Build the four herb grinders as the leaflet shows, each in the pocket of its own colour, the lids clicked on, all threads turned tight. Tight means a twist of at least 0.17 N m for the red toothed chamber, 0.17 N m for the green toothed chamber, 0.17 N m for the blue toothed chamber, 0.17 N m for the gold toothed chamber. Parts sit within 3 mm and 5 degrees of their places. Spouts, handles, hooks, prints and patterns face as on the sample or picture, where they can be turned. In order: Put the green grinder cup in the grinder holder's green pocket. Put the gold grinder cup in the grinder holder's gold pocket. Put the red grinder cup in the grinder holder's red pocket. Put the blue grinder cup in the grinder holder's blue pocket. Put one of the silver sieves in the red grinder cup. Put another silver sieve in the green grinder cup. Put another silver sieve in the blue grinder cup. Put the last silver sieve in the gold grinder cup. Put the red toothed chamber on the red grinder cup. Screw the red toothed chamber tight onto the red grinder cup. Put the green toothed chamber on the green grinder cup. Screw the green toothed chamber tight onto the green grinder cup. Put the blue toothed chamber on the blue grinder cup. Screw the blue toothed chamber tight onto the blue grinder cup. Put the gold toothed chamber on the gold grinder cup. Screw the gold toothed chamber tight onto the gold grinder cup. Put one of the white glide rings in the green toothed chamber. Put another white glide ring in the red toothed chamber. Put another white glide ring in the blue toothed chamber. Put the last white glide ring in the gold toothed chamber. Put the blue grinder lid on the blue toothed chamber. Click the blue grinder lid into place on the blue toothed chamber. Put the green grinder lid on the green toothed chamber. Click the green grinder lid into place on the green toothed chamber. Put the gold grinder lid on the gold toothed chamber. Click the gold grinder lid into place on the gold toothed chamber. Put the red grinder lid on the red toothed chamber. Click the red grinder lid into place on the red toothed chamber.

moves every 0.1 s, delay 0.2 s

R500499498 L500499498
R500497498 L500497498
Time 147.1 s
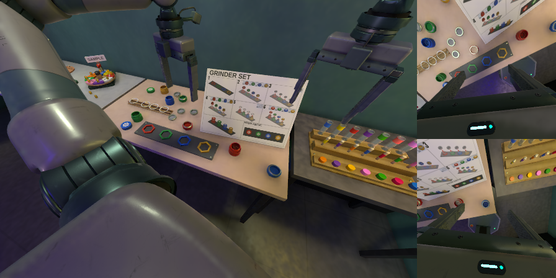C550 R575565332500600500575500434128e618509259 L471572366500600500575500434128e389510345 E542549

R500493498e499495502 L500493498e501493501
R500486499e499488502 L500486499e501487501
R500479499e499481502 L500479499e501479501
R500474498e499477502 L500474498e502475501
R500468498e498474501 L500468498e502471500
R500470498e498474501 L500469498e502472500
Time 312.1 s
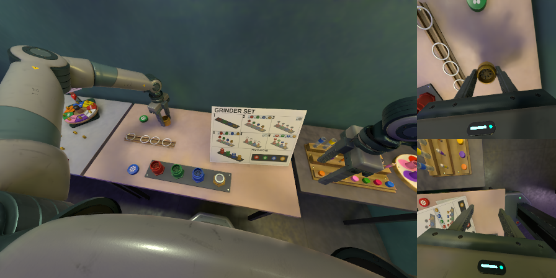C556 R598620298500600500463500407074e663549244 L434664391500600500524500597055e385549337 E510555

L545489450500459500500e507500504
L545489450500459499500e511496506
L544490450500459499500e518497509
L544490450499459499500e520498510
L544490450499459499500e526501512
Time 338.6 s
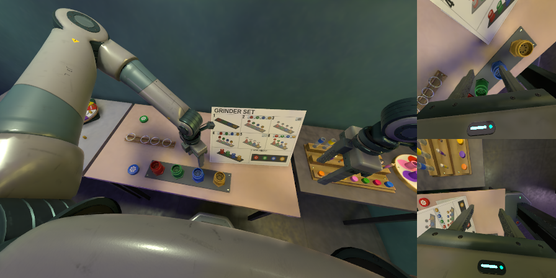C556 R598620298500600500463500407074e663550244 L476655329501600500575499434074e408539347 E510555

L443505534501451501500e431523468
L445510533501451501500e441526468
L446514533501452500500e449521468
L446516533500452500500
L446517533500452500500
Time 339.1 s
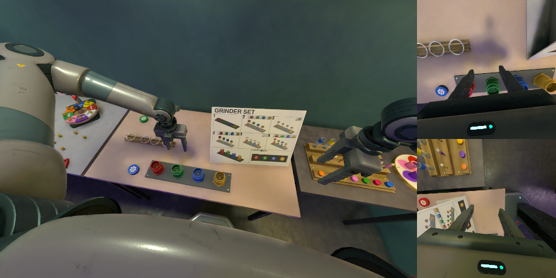C556 R598620298500600500463500407074e663549244 L451657344500600500600500505074e377550332 E510555

L446517533500451500500
L447518532501451501500
L448518532501451500500e482508483
L452518529501452500500
L458516525501453500500
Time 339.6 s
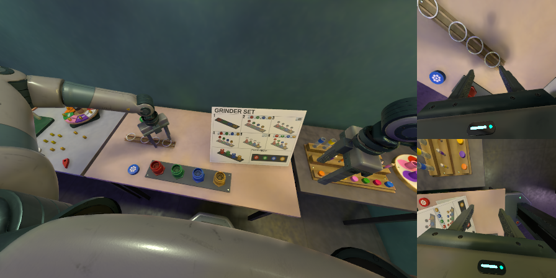C556 R598620298500600500463500407074e663549244 L428666359500600500569500573074e364555321 E510555

L471515518501460501500
L482513511500470501500
L492508505501483500500
L497503502501492500500
hold
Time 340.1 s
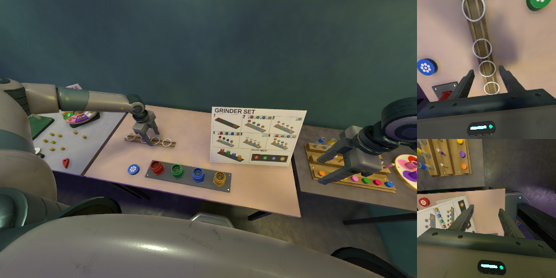C556 R598620298500600500463500407074e663549244 L415672367500600500519500598074e362559318 E510555

hold
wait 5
L501499498
hold
L501499499
hold
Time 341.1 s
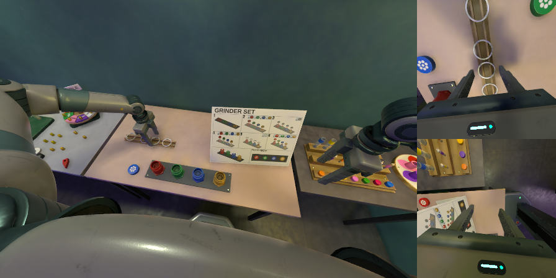C556 R598620298500600500463500407074e663549244 L415672367500600500517500599074e361559318 E510555

hold
L500504499
L501508499
L501510499
L501508499
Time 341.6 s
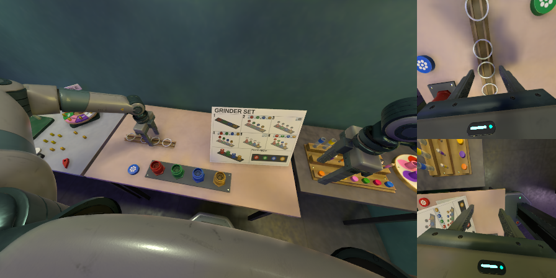C556 R598620298500600500463500407074e663549244 L415674367500600500517500599074e362560319 E510555

hold
hold
hold
L499500499500501500477
hold
hold
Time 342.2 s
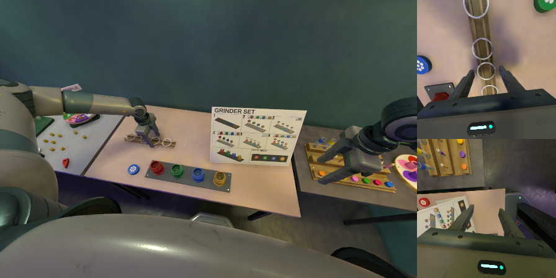C556 R598620298500600500463500407074e663549244 L415676367500600500517500599074e363561319 E510555

L500499499
hold
hold
L501493499
L502483497500499500495
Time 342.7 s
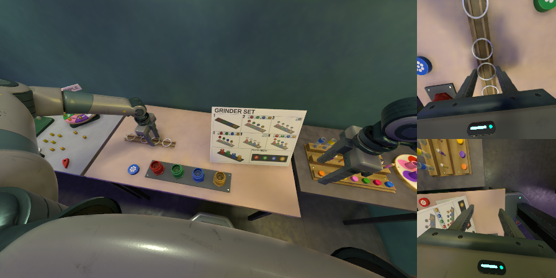C556 R598620298500600500463500407074e663549244 L415676367500600500518500598055e363561319 E510555

L507475490
L517472478e496487497
L527473467e499487500
L534474459500501501500
L536476454500501502500
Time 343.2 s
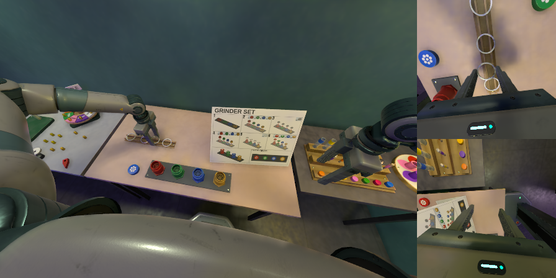C556 R598620298500600500463500407074e663550244 L421667361500600501517499599055e361557317 E510555

L538476452500500503500
L538478451500500504500
L539482451500500504500e525497524
L539489451500500504500
L540497450500500504500
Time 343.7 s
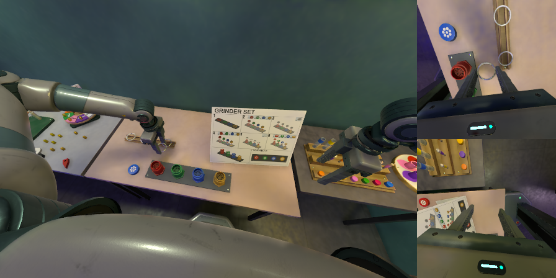C556 R598620298500600500463500407074e663549244 L438657340495600502518499598055e365555323 E510555

L538503451500500504500
L534507456500500504500
L527508465500500504500
L518509476500500503500
L510507486500500502500e522509511
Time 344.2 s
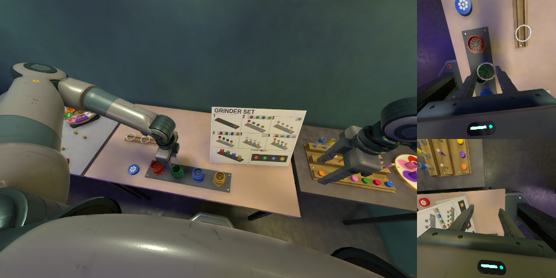C556 R598620298500600500463500407074e663549244 L454658320488599502518500598055e384562336 E510555

L504505493
hold
hold
hold
hold
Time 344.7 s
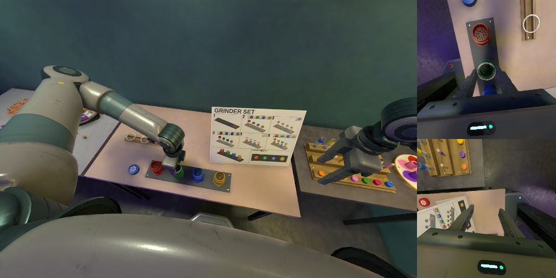C556 R598620298500600500463500407074e663549244 L457660317486599502518500598055e390564339 E510555

L499499499
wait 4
L498500499
hold
hold
hold
L500503499
L501506499
L501506499
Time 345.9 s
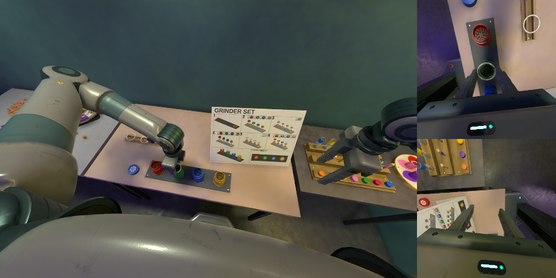C556 R598620298500600500463500407074e663549244 L457660317486599502518500598055e390564339 E510555

L499504499
L497501499
L496501500
L496502500500500498500
L498504500500500495500
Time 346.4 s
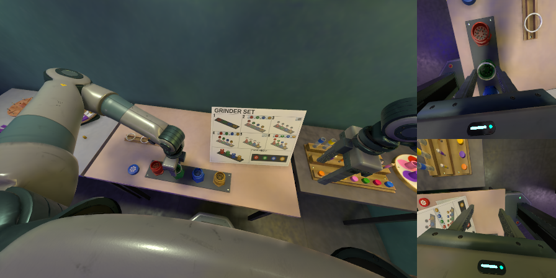C556 R598620298500600500463500407074e663549244 L456662317486599502518500598055e390566339 E510555

L499506499499500492500
L500506499498500491500
L499506499498500492500
L499505499499500494500
L500503499
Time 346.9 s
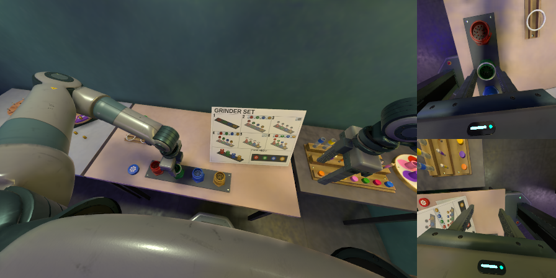C556 R598620298500600500463500407074e663549244 L456665317496600501518500598055e381567334 E510555

hold
hold
L499500499500500500519
hold
hold
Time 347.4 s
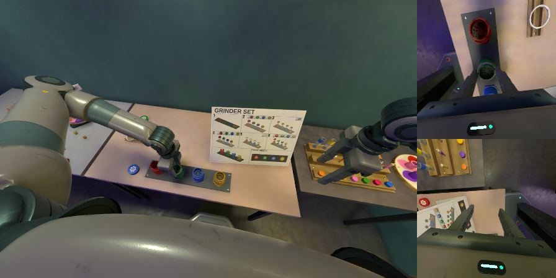C556 R598620298500600500463500407074e663549244 L456666317500600500518500598073e379567332 E510555

hold
L500494499
L499483499
L494476503e492480498
L485476510e482476491
L473481519e469475481
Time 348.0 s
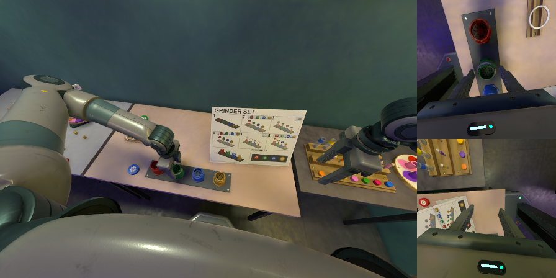C556 R598620298500600500463500407074e663549244 L456662317500600500518500598074e378564332 E510555

L460487527e459478470
L451491533e457480464
L447493537e458484461
L446494538e463486462
L445496539e468490464
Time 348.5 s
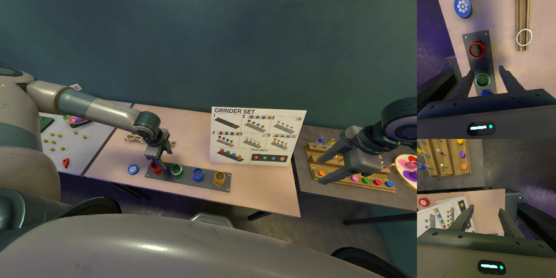C556 R598620298500600500463500407074e663549244 L441655328500600500518500598074e361554319 E510555

L445499538e475493469
L445505538e481497475
L446510538e486499481
L447514537e491502487
L448516537e495505492
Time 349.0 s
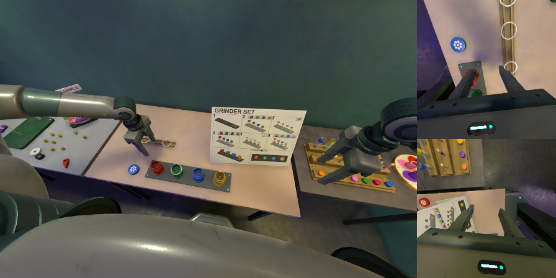C556 R598620298500600500463500407074e663550244 L417656345500600500518500598074e350552305 E510555

L448518536e498505497
L448519537e501506501
L448520536e504505506
L451519535
L456517532
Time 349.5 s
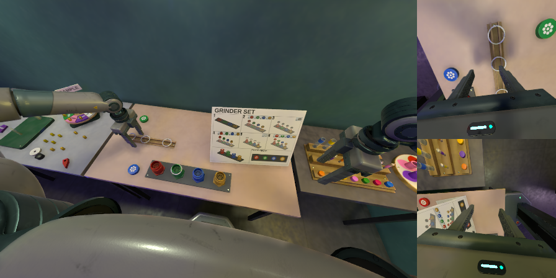C556 R598620298500600500463500407074e663550244 L393664362500600499518500598074e349554303 E510555

L465515525
L475513516
L486509509
L494505503
hold
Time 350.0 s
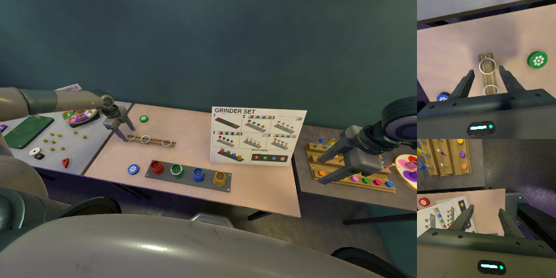C556 R598619298500600500463500407074e664549244 L376671373500600500518500598074e352557306 E510555

hold
hold
hold
hold
hold
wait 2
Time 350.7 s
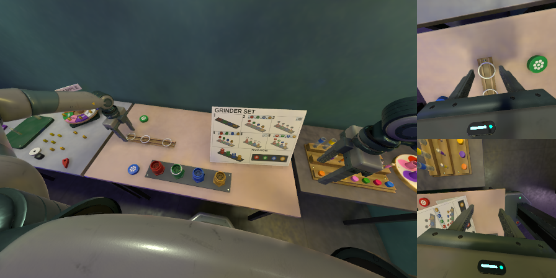C556 R598619298500600500463500407074e663549244 L376672374500600500518500598074e352557307 E510555

L501498499
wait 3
L502504499
L503508499
L502510499
L501508500
hold
hold
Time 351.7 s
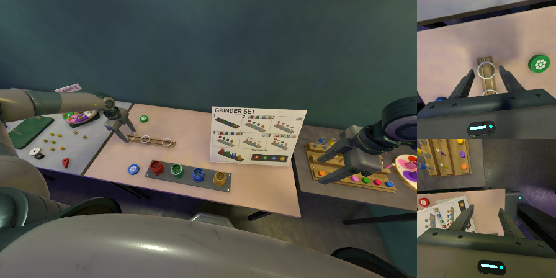C556 R598619298500600500463500407074e663549244 L376675374500600500518500598074e353559308 E510555

hold
L500499499500500500477
hold
hold
hold
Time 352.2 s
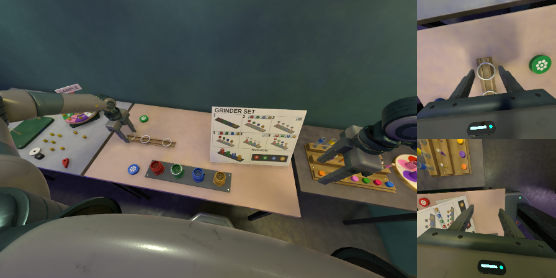C556 R598619298500600500463500407074e663549244 L376676374500600500518500598055e353559308 E510555

L501498498
L503491496500500500495
L507483492
L517478482
L528477472
L537479463e490490486
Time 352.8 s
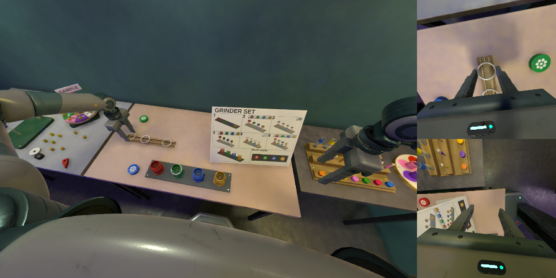C556 R598619298500600500463500407074e663549244 L378672372500600500518500598055e351557305 E510555

L541480460e492489489
L543481458
L543482457499500501500
L542483457500500502500
L542484457500500503500
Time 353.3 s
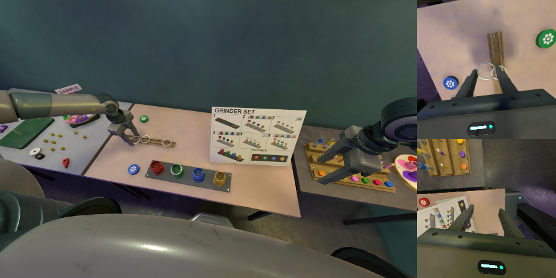C556 R598620298500600500463500407074e663549244 L395664357499600501518499598055e347553300 E510555

L542486457500500504500
L543488456500500504500
L543493456500500504500e518502526
L542498457500500504500e523504532
L538502461500500504500e527507535
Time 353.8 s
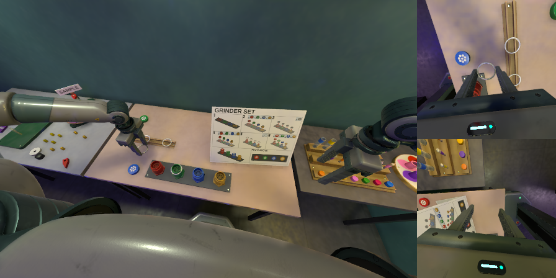C556 R598620298500600500463500407074e663549244 L414657338493600502518500598055e350553305 E510555

L532504466501500504500e529510534
L524505475
L515506483500500502500
L508505491
hold
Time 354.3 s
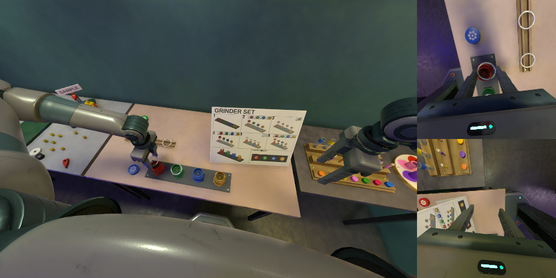C556 R598620298500600500463500407074e663549244 L429659323487599503518500598055e361557318 E510555

hold
L499499499
hold
hold
hold
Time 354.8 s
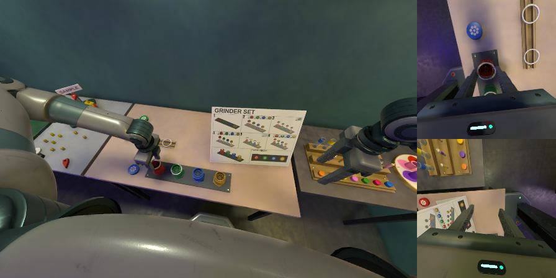C556 R598620298500600500463500407074e663549244 L430660322487599502518500598055e362558319 E510555

hold
hold
L499500499
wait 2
L500503499
L501507499
L500507499
L499504499
L497501499501500500500
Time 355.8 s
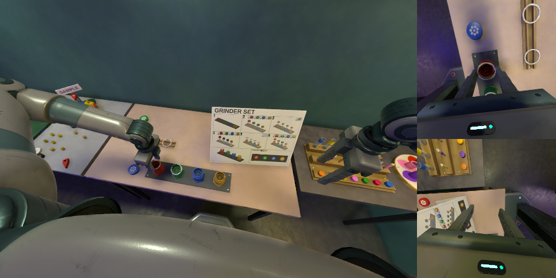C556 R598620298500600500463500407074e663549244 L430662322487599502518500598055e362559319 E510555

L496501499
L497502500500500498500
L498504500499500496500
L500506499498500493500
L500506499499500491500
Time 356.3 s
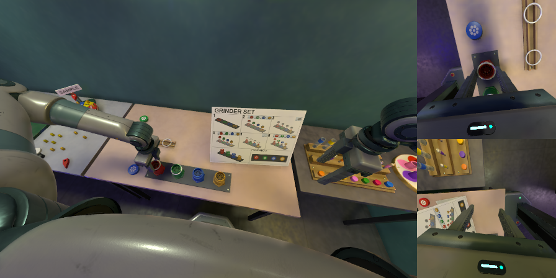C556 R598620298500600500463500407074e663549244 L429663322488599502518500598055e360560317 E510555

L500506499499500491500
L500505499499500493500
hold
hold
hold
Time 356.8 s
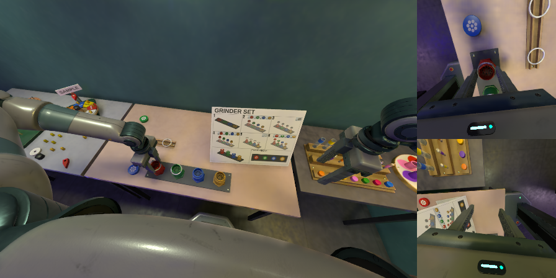C556 R598620298500600500463500407074e663549244 L430666322500600500518500598055e355560310 E510555

L500500500500500500519
hold
hold
hold
L500498499
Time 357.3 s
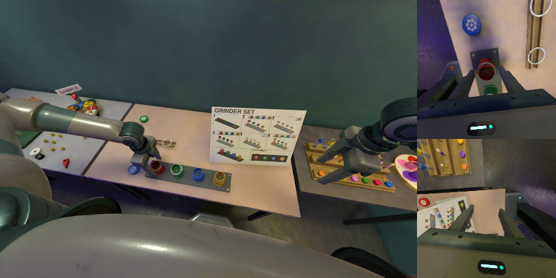C556 R598620298500600500463500407074e663549244 L430666322500600500518500598074e355560310 E510555

L500489499
L499480500
L494476507
L488478516e494485492
L480484530e493484491
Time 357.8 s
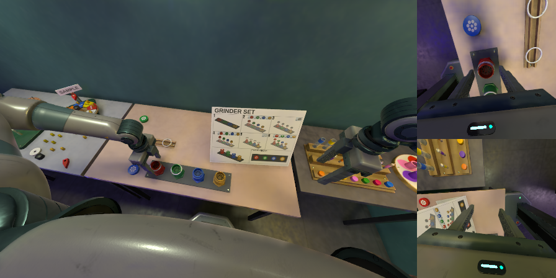C556 R598620298500600500463500407074e663549244 L429661322500600500518500598074e353558308 E510555

L474490541
L469498548
L468504550
L468512550
L468518550
